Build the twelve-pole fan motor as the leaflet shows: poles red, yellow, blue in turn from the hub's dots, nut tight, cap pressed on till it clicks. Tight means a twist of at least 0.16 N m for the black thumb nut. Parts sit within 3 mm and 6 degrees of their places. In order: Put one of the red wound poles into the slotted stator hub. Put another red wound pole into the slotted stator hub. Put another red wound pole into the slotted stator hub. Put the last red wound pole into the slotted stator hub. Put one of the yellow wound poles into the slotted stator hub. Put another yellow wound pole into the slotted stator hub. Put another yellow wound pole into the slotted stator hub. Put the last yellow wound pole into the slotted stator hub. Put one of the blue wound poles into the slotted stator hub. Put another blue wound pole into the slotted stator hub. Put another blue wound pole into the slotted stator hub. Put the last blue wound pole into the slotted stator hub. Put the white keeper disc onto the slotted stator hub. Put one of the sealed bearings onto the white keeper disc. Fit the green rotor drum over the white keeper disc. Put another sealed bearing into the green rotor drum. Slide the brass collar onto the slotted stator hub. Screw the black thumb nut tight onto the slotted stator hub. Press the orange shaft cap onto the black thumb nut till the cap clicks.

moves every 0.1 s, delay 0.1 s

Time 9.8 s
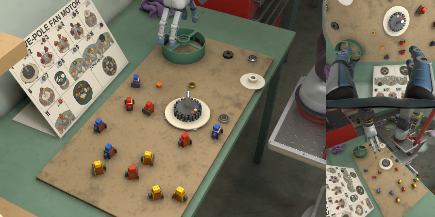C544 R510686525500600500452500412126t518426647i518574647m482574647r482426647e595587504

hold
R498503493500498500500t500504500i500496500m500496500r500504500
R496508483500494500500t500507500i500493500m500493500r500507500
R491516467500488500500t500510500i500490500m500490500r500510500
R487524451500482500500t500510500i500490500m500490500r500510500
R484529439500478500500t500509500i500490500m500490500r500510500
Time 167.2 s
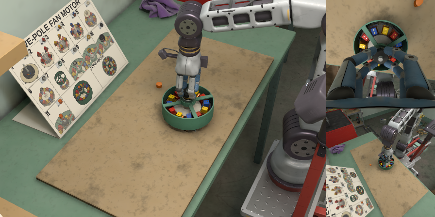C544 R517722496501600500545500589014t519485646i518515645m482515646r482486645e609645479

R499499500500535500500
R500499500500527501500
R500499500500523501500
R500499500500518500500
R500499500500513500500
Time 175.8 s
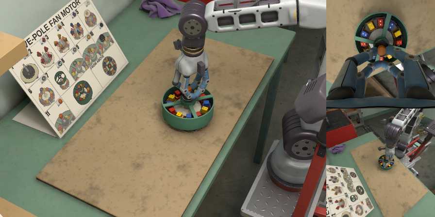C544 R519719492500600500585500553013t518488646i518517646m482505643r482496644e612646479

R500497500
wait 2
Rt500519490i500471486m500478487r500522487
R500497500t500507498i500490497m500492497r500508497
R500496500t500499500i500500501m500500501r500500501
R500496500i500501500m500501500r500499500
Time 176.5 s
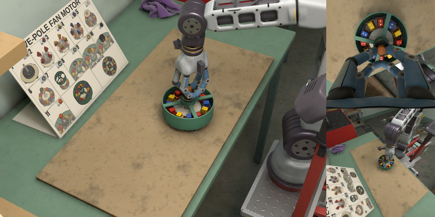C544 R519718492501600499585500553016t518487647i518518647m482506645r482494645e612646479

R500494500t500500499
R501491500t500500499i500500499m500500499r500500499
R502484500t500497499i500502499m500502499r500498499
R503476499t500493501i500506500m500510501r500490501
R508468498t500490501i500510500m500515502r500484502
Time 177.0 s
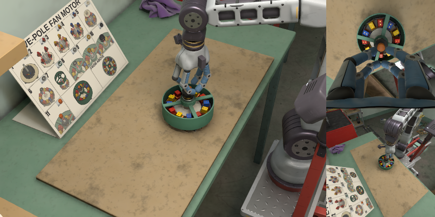C544 R520711492500600500585500553022t518483646i518521646m482510644r482491644e613646478

R513461497t500488501i500511500m500517502r500482502
R518457497t500488500i500512500m500516501r500483501
R518457497t500491500m500512501r500488501
R515465498i500505500r500492500
R510476498i500501500m500504500r500496500
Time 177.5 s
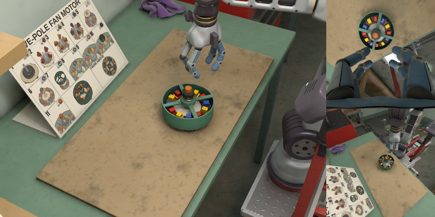C544 R528691491500600500585500553051t518468647i518535647m482531647r482469647e619646477

R506488499i500499500m500502500
Ri500498500
hold
hold
hold
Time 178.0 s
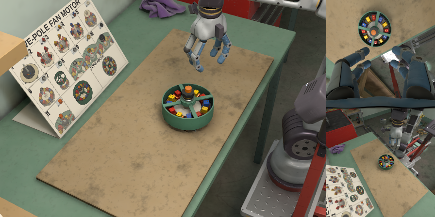C544 R529688490500600500585500553050t518467647i518534647m482532647r482467646e620646477

hold
hold
hold
hold
hold
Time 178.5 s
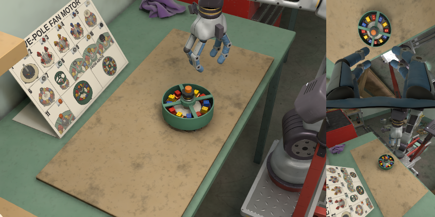C544 R529688490500600500585500553050t518467647i518534647m482532647r482467646e620646477

done
